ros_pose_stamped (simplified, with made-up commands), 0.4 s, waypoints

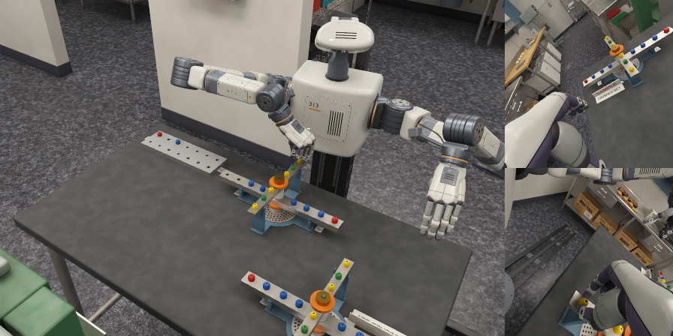R 354 -10 126, 1 1 -100, 8 100 1, 4, tips 17 32 124, 17 57 126, 7 45 64, -10 42 57, -22 41 52. L 557 383 212, 0 0 -100, -100 0 0, 96, tips 15 12 123, 21 -106 124, 4 -106 125, -13 -107 122, -28 -104 102. Base. Camera 1465 308 971, -73 -32 -61, -41 91 2
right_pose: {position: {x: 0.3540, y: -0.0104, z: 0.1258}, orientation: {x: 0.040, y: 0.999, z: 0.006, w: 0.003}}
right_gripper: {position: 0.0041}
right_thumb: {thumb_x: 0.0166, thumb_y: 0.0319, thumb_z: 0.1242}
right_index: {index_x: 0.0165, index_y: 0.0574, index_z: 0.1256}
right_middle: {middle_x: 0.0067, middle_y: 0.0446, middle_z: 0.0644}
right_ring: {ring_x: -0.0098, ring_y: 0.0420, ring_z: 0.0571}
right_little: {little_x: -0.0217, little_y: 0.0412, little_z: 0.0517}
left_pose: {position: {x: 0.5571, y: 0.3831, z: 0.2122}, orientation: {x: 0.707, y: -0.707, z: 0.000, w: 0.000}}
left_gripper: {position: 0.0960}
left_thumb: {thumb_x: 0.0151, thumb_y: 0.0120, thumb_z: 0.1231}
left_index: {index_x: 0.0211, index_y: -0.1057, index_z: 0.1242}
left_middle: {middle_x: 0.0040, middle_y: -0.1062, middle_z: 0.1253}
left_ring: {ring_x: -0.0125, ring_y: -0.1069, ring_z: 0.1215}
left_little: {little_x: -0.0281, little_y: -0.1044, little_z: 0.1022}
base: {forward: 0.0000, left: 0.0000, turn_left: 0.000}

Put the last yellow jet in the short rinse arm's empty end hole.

right_pose: {position: {x: 0.3541, y: -0.0109, z: 0.1294}, orientation: {x: 0.040, y: 0.999, z: 0.006, w: 0.003}}
right_gripper: {position: 0.0074}
right_thumb: {thumb_x: 0.0165, thumb_y: 0.0287, thumb_z: 0.1243}
right_index: {index_x: 0.0163, index_y: 0.0610, index_z: 0.1257}
right_middle: {middle_x: 0.0067, middle_y: 0.0446, middle_z: 0.0646}
right_ring: {ring_x: -0.0099, ring_y: 0.0414, ring_z: 0.0572}
right_little: {little_x: -0.0213, little_y: 0.0412, little_z: 0.0517}
left_pose: {position: {x: 0.5573, y: 0.3830, z: 0.2121}, orientation: {x: 0.707, y: -0.707, z: 0.000, w: 0.000}}
